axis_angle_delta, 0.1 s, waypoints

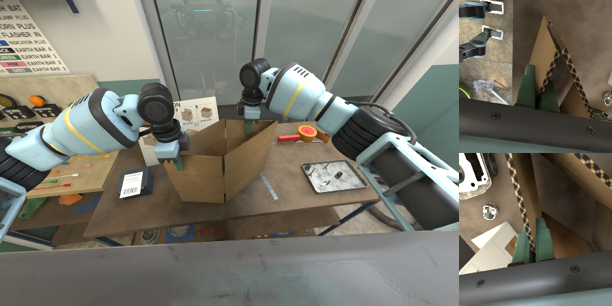R 569 -96 273, 2 2 -100, -100 6 -2, 4. L 408 136 272, -3 -2 -100, 100 -3 -3, 4. Base. Head -3 47. Camera 105 -4 652, 67 -3 -74, -5 -100 0

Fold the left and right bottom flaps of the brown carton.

right position: 0.7 1.3 -0.1; rotation: 0.04 0.18 -0.98 11.4; gripper: 0.0
left position: 0.5 -1.4 0.1; rotation: -0.03 -0.20 -0.98 11.7; gripper: 0.0
base: 0.0 0.0 0.0
head: 0.0 -0.1
